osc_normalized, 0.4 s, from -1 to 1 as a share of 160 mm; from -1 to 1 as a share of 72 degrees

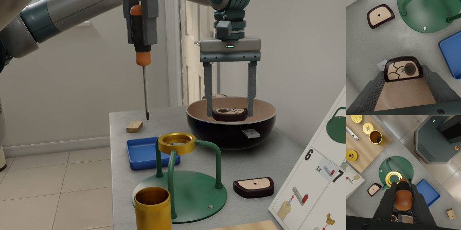R 442 -139 318, 0 0 -100, -59 81 0, 29. L 648 -13 125, 1 0 -100, -94 33 -1, 81. Base. Camera 378 -755 383, 17 93 -32, 98 -19 -4

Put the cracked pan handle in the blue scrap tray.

[-0.001, 0.003, 0.001, 0.000, 0.000, 0.000, 1.00, -0.545, 0.229, -0.085, 0.001, -0.005, -0.505, -0.15, 0.000, 0.000, 0.000]
